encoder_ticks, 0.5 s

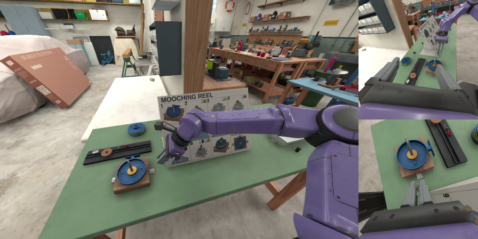R joints 130 44 61 118 115 53 -37, 439 -24 89, 9 57 -82, 99 -16 0, 11. L joints 140 95 78 103 120 89 -89, 433 343 317, 44 -84 -32, -88 -31 -36, 94. Torso joints 613. Base. Camera 135 -21 495, 79 -20 -58, -25 -97 0
3531,2546,2740,3390,3359,2647,1622,11,3645,3125,2930,3219,3413,3060,1034,94,613,0,0,2048

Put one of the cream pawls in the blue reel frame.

3434,2380,2820,3248,3401,2653,1539,7,3646,3125,2931,3220,3414,3060,1035,94,613,0,0,2048
